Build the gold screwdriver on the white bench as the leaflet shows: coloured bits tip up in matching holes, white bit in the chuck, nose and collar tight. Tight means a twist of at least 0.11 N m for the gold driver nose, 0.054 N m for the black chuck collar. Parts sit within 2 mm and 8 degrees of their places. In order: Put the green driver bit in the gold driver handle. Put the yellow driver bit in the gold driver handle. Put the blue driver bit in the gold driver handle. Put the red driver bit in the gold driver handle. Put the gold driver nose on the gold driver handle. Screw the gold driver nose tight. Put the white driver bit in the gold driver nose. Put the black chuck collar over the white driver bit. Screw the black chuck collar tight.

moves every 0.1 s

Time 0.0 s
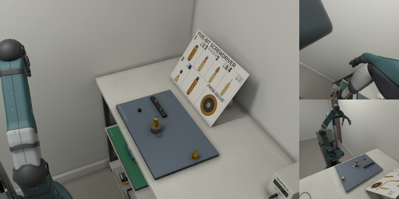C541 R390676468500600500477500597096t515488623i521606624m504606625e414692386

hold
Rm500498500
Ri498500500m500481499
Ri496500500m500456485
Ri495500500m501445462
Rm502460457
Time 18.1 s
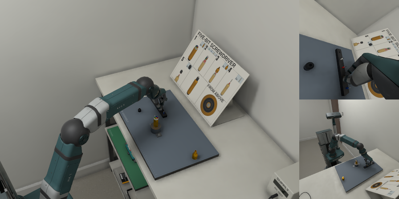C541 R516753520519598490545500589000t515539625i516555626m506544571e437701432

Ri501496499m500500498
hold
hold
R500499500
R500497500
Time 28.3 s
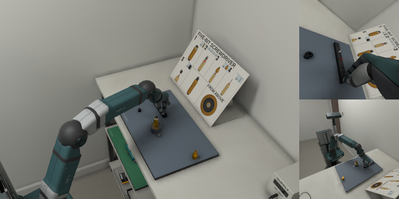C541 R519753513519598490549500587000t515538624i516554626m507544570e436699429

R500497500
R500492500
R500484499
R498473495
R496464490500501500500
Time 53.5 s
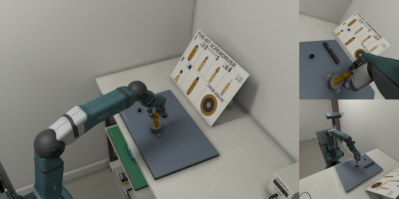C541 R510735489500600500577500564012t515528624i516567625m506545565e421692412

Rt486504500i512496500m500500502
Rt488507500i512493500
Rt495508500i505492500m500500502
Rt505512500i498489498
Rt511515498i492485495
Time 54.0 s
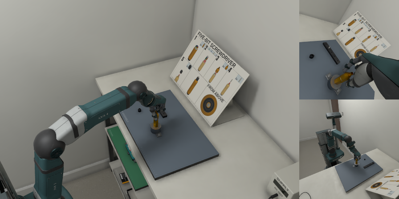C541 R510735489500600500577500564001t502536625i530558625m506545568e421692412

Rt514510499i493488496
hold
Rt513509498i494489496m500500501
Rt512511497i494488495
Rt512512495i494487494
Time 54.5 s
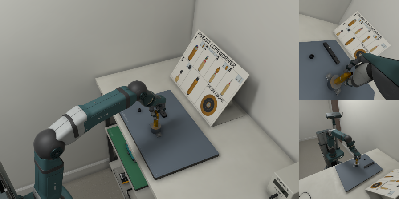C541 R510735489500600500577500564004t507534625i525560626m506545569e421692412

Rt513514495i495487494
Rt512516494i495486494
Rt511517494
hold
Rt503500499i497501500
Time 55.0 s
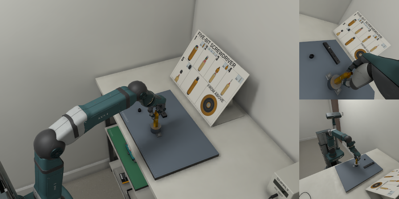C541 R510735489500600500577500564008t515531625i517563625m506545569e421692412

Rt501498499i497504500
Rt501496500i498506500
Rt499497500i500504500
Rt493498500i507501500
Rt487502500i513497500
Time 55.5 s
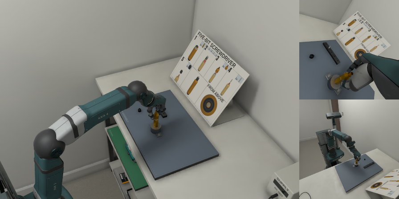C541 R510735489500600500577500564015t514527625i517568625m506545570e421692412

Rt485506500i514494500
Rt490508500i508493500
Rt500511499i500490498
Rt509515498i494486496
Rt513516498i493484495
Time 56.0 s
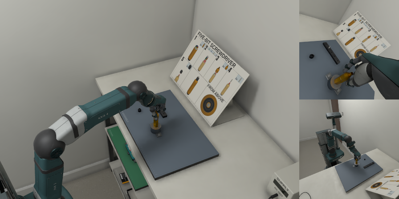C541 R510735489500600500577500564000t502537624i528558624m506545570e421692412

Rt514509499i494489496
hold
Rt513510497i493489495
Rt513512496
Rt513513495i494487494
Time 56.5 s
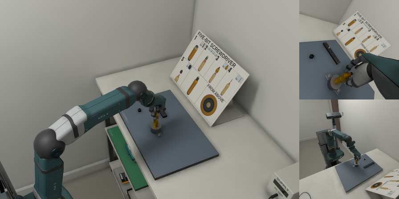C541 R510735489500600500577500564004t507534625i524560625m506545570e421692412

Rt513515494i495486494
Ri495486494
Rt511518494
Ri499484495
Rt502499499i499502500
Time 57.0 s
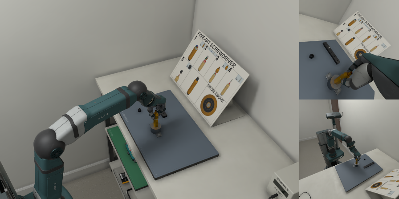C541 R510735489500600500577500564008t517531625i515563625m506545569e421692412

Rt500496499i499505500
Rt499495500i499505500
R500500500t495497500i504503500
Rt489501500i511500500
Rt485505500i515495500
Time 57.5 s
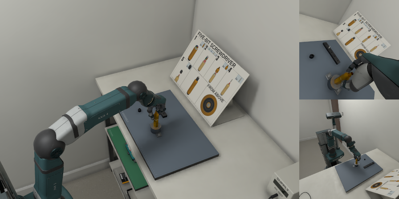C541 R510735489500600500577500564015t512527624i520568625m506545570e421692412

Rt487507500i512493500
Rt496509500i504491499
Rt506513499i496488497
Rt512516498i492484495
Rt514510499i493489497
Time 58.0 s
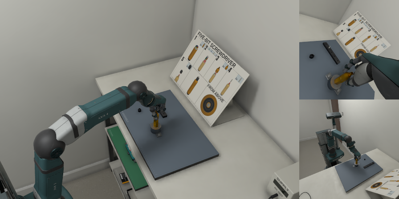C541 R510735489500600500577500564000t503537625i529557624m506545570e421692412

Ri494489496
Rt513510497i494489495
Rt512511496i494488494
Rt512513495i493488494
Rt513514495
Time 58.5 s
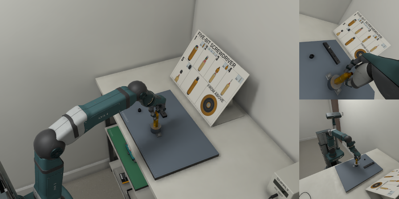C541 R510735489500600500577500564005t508533625i523561625m506545570e421692412

Rt512516495i495486495
Rt511517494
Rt509518494i498485495
Rt502500499i497501500
Rt501497499i498504500
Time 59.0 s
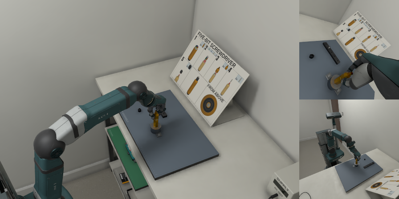C541 R510735489500600500577500564008t517531625i516563625m506545570e421692412

Rt501496500i499505500
Rt498497500i502504500
Rt491499500i508501500
Rt485503500i513497500
Rt485507500i513493500
